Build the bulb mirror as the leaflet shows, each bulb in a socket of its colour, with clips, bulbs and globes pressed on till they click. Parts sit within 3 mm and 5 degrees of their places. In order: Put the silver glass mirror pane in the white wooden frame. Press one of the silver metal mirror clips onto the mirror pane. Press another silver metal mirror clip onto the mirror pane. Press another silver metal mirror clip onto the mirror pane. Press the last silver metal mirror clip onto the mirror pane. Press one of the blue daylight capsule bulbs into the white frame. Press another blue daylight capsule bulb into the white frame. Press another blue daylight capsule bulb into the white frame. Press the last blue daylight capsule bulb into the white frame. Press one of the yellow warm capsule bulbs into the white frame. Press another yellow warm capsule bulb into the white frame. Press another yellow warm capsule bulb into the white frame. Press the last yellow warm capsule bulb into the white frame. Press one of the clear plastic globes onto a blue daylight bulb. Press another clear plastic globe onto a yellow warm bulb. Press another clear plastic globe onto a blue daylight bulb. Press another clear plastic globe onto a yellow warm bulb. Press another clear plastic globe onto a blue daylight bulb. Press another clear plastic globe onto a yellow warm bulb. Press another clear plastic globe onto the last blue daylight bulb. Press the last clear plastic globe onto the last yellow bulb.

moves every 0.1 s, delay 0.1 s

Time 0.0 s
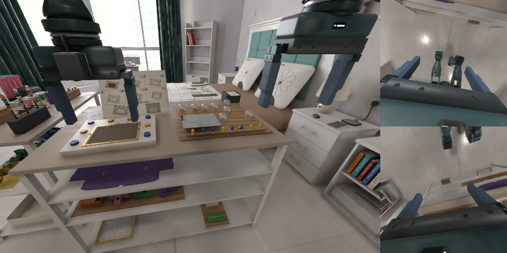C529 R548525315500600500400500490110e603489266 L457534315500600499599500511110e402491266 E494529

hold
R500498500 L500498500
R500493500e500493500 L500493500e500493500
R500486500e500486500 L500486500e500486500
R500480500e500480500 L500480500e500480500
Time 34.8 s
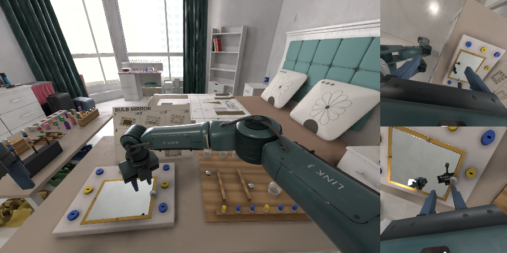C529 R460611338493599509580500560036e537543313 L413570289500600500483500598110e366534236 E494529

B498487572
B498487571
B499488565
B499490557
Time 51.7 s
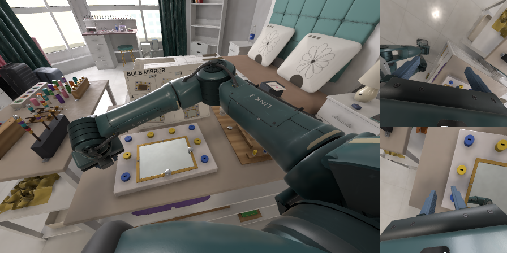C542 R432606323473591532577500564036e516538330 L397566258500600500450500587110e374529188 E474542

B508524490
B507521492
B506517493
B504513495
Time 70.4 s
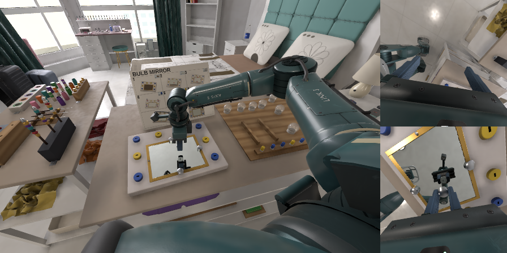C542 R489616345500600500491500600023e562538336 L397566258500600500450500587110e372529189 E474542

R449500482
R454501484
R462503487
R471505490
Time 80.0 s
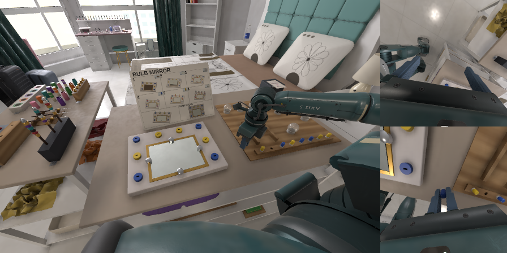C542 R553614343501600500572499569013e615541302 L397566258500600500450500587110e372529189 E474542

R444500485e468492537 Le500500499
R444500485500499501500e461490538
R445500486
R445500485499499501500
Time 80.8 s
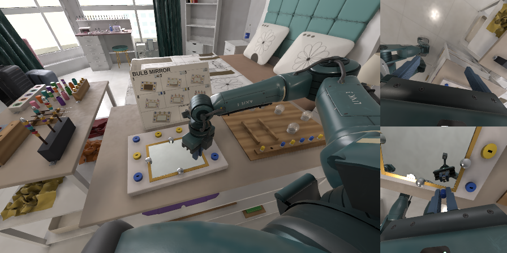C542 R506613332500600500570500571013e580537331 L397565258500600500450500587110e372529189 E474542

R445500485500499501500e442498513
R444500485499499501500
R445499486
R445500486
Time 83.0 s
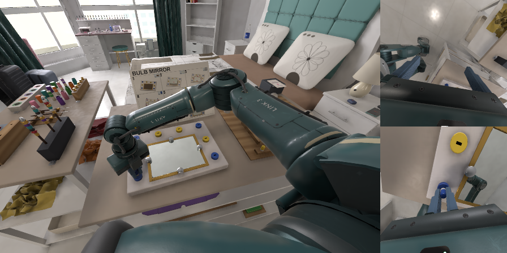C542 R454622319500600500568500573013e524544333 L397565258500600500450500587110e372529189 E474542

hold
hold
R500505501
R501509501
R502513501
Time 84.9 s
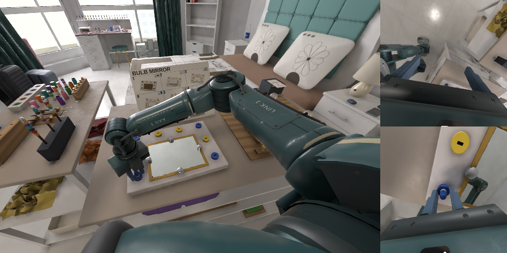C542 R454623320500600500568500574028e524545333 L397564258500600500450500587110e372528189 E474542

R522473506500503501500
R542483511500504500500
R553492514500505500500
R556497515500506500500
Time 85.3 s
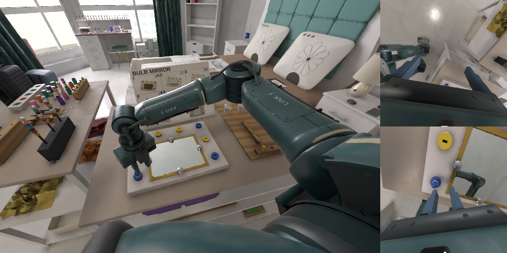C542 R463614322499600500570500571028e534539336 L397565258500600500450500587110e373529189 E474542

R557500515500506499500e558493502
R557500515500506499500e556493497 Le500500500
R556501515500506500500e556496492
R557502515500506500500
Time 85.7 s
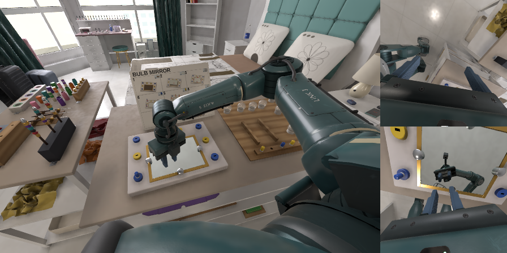C542 R486614328499600500576500565028e558537337 L397565258500600500450500587110e372529189 E474542

R557499515501506499500
R557500514500506499500
R557500515500506499500
R557501516500506499500
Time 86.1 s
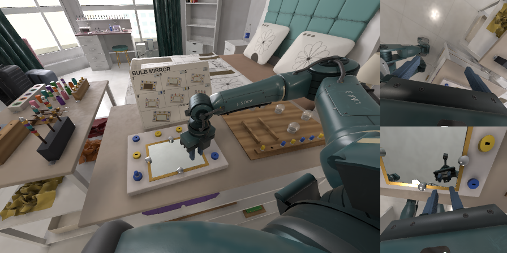C542 R511613333499600500582500558028e583537330 L397564258500600500450500587110e372529189 E474542

R556500515501506499500e546502467
R557500515501506500500e543502463
R556500515500505500500
R557501516500506499500
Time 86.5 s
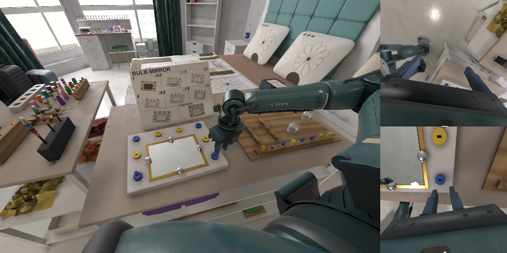C542 R535613339499600501586500550028e603538315 L397565258500600500450500587110e372529189 E474542

R557500516500506499500
R557500515501506499500
R557500515501506500500
R557500514500506500500
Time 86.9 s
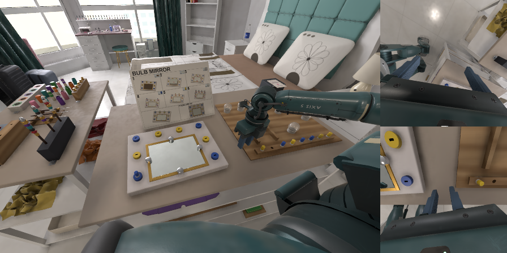C542 R559613345500600500590500543028e616541299 L397565258500600500450500587110e372529189 E474542

R557500515500506499500
R556500515500506499500e508505479
R557500515500506499500e507505482
R556501515501506500500e505504486
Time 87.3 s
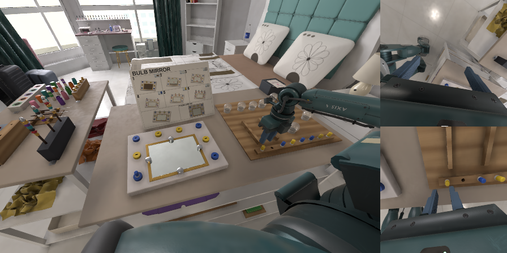C542 R582613351500600500594500535028e621543288 L397565258500600500450500587110e372529189 E474542

R550503513501506499500e503502491
R542505511500505499500e501501497
R529508508
R516510505500501500500
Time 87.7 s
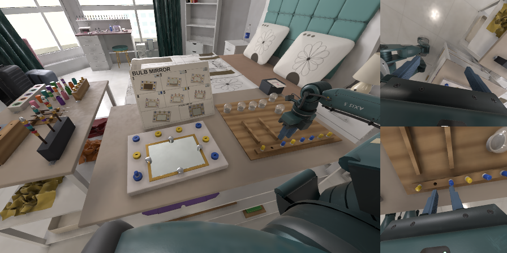C542 R604614356500600500596500527028e623544285 L397564258500600500450500587110e372529189 E474542

R506508502
hold
hold
hold
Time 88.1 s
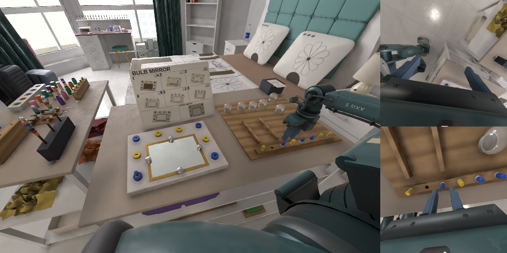C542 R608617357500600500597500526028e622544286 L397564258500600500450500586110e372528189 E474542

hold
R500512500
R499523499
R498528499500500499500
R498525499
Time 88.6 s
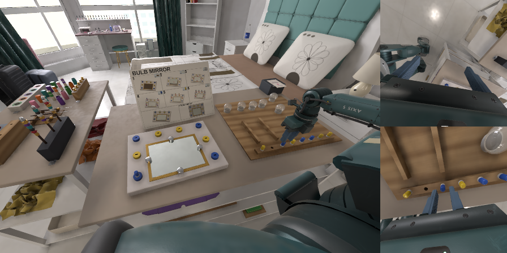C542 R608622357500600500597500526028e622544287 L397564258500600500450500587110e372528189 E474542

R499515499
R500505500
hold
R500500500500500500472
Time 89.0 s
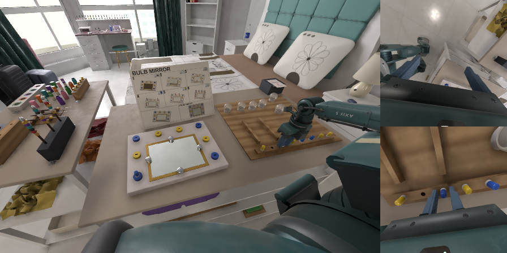C542 R607628356501600500597499526028e621543289 L397564258500600500450500587110e372528189 E474542

hold
hold
hold
hold
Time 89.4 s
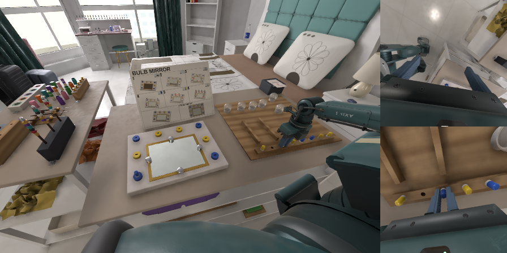C542 R607628356501600500597499526013e621543289 L397564258500600500450500587110e372528189 E474542

hold
R500487500
R499474500
R491464503
R480463507500499500500
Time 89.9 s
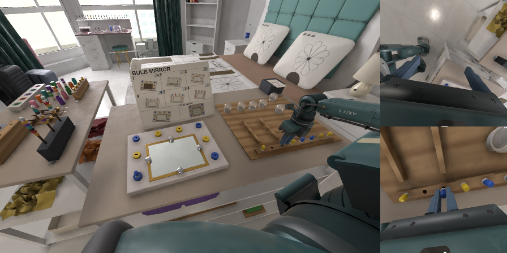C542 R607623356500600501597499526013e622543287 L397564258500600500450500587110e372528189 E474542

R465474512
R454488515499498500500
R449497517
R448499517500499501500
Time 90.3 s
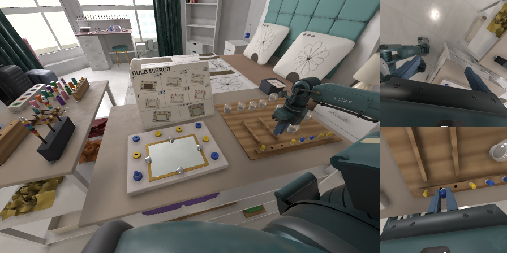C542 R594612361501600500596499528013e620542293 L397564258500600500450500586110e372529189 E474542

R448500517500499501500
R448500517500499501500e476491535 Le500500499
R448500518500499501500
R450499518500499501500
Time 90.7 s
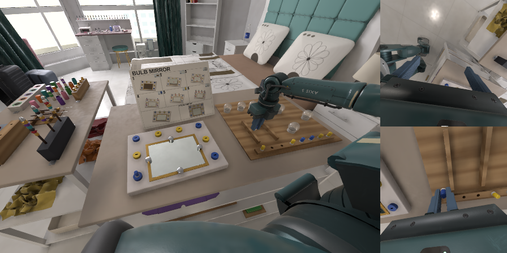C542 R572612369500600500596500529013e611540307 L397564258500600500450500587110e372529189 E474542

R449501516
R448500517500498500500
R449500517
R449500518
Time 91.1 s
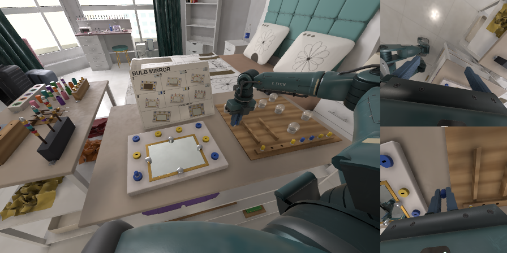C542 R551612376500600500595500531013e597538321 L397565258500600500450500587110e372529189 E474542

R449500517500499501500
R450500517e455498522
R454501515500499500500
R459501514500499500500
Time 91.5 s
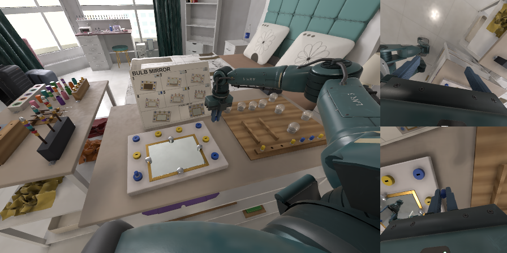C542 R530613384500600500595500532013e579538331 L397565258500600500450500587110e372529189 E474542

R468504511
R476506509
R484508505
R492507503
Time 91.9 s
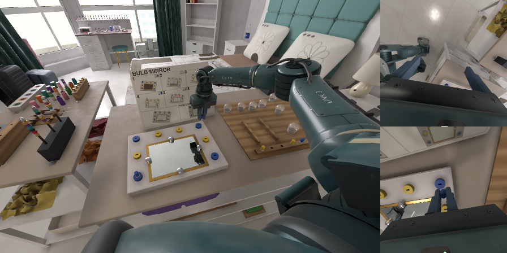C542 R515614389500600499594500533013e564539336 L397565258500600500450500587110e372529189 E474542

hold
hold
R500500500
R500500500500499500500
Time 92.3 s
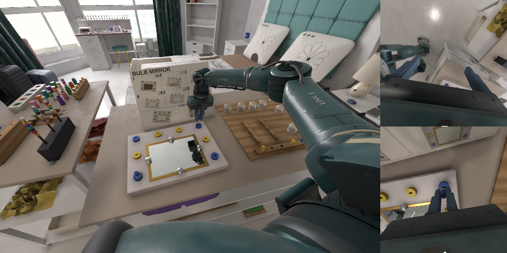C542 R513616390500600500594500533013e561541336 L397565258500600500450500587110e372529189 E474542

hold
R500500500500500500500
hold
hold
R500506499
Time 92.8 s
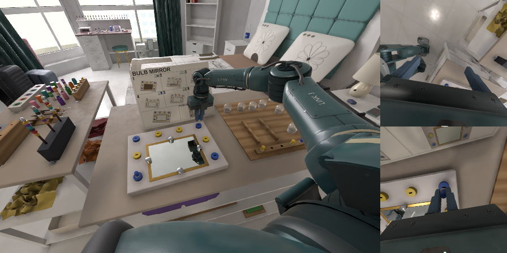C542 R513616390500600500594500534013e561541336 L397565258500600500450500587110e372529189 E474542

R501511497
R501513497
R500511499
R500511500
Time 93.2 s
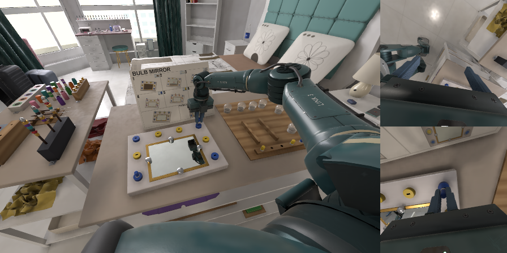C542 R514620389500600500594500534013e562542336 L397565258500600500450500587110e372529189 E474542

R500509500
R500507501
R500503501
hold
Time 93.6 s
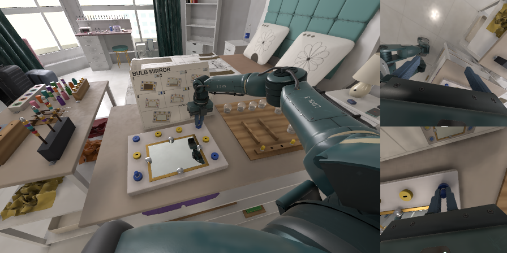C542 R513623389500600499594500534013e561544336 L397565258500600500450500587110e372529189 E474542

hold
R501506501
R501510500
R502514500
R502517499
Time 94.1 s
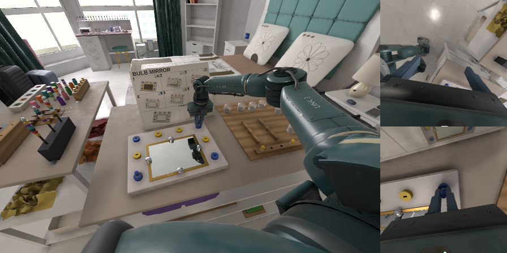C542 R513623389500600500594500534013e561544337 L397565258500600500450500587110e372529190 E474542

R502518499
hold
hold
R501509500
R500502501499500500515
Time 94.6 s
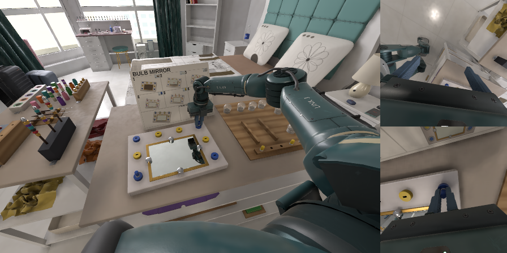C542 R513624390500600501594500534013e561545337 L397565258500600500450500587110e372529190 E474542

R500500502
hold
hold
hold
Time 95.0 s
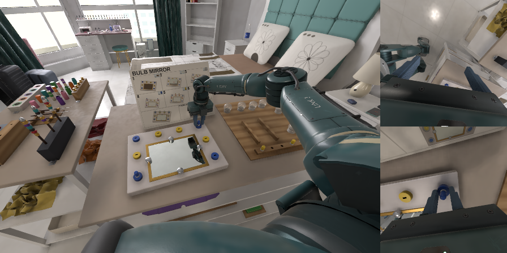C542 R514623389500600500594500534028e561544336 L397565257500600500450500587110e372529189 E474542

hold
R501486500
R505473499
R523472496
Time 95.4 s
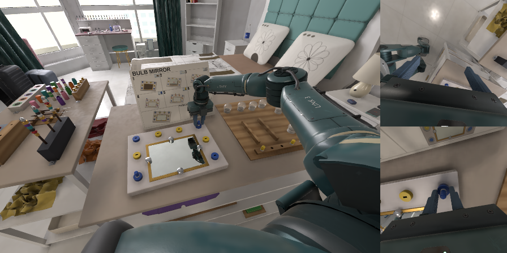C542 R514622389500600500594500534028e562543336 L397565257500600500450500587110e372529189 E474542

R544483492500501500503
R556493491500502500500
R558498491500502500500
R557500491
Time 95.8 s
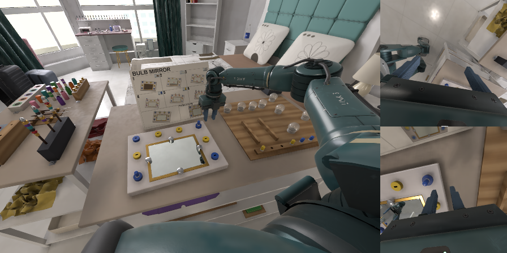C542 R529613386499600500595500532031e577539332 L397565258500600500450500587110e372529189 E474542

R558500491499502499500e539496477
R558500491500502499500
R557500491500502500500
R558500490500502500500
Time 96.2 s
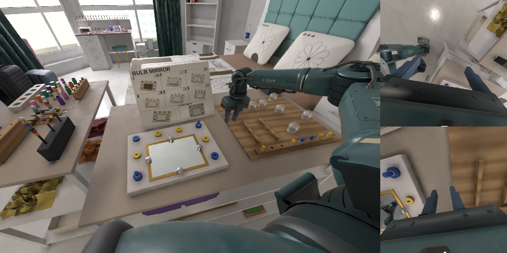C542 R553613382500600500596500530031e594537323 L397564257500600500450500587110e372529189 E474542

R558500491
R558500491500502499500
R557500491
R558501491500502499500
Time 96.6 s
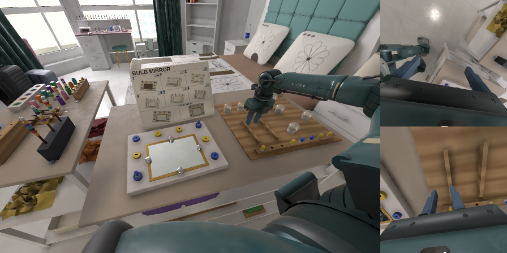C542 R577613378500600500596500527031e607539312 L397564258500600500450500587110e372529189 E474542

R558501491
R558500491500502500500
R558500491500502500500
R557501490500502499500
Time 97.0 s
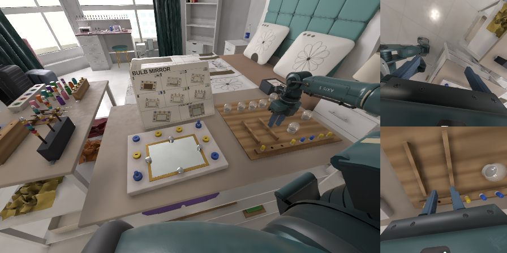C542 R602613373500600500597501525031e615541302 L397564258500600500450500587110e372529189 E474542

R557501490500502499500
R558501491
R557501491500502500500
R551503491500502499500
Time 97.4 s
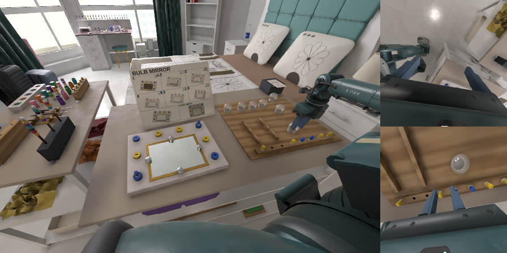C542 R626613369500600500597501522031e617542297 L397564258500600500450500587110e372529189 E474542

R543505493
R530509496500501499500
R517511498
R507508499
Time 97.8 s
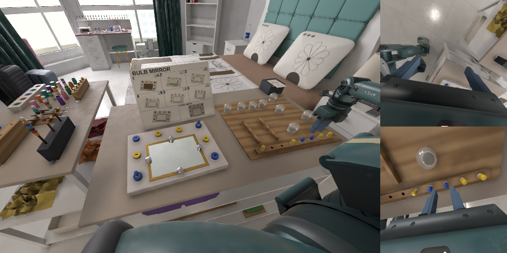C542 R644615366500600500598500520031e616542299 L397564258500600500450500587110e372529189 E474542

hold
hold
hold
hold
R499512499
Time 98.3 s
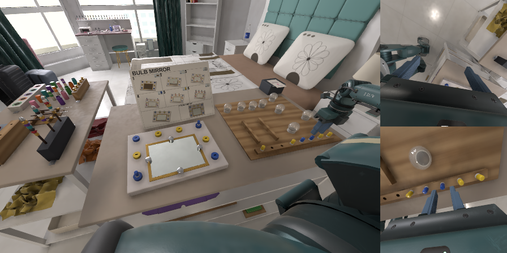C542 R646617366500600500598500520031e616542300 L397564258500600500450500586110e372529189 E474542

R498524499
R498528499
R499524499
R499514499
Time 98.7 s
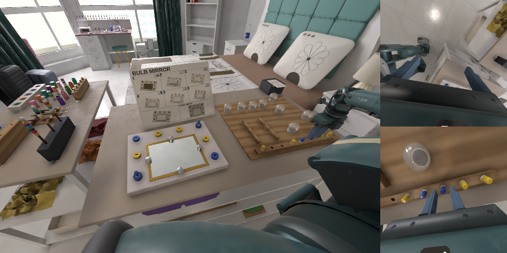C542 R645624365500600500598500520031e614544302 L397564257500600500450500587110e372529189 E474542

R500505499
hold
R500500500500500500469
hold
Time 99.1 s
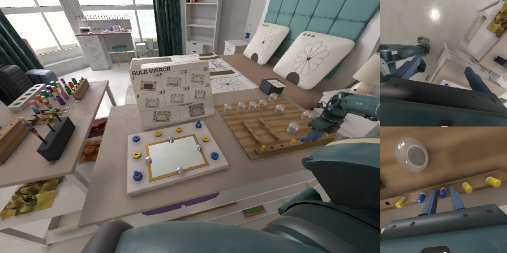C542 R645628365500600500598500520031e613545303 L397564258500600500450500587110e372529189 E474542

hold
hold
hold
hold
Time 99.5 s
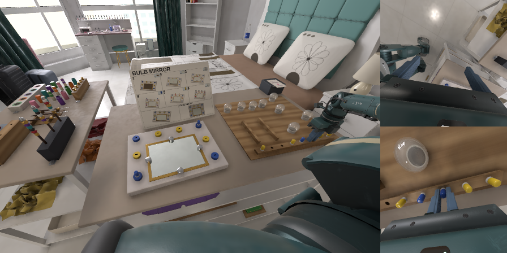C542 R645628365500600500598500520013e613545303 L397564258500600500450500587110e372529189 E474542

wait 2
R500486500
R498471500
R487463497
R474464494
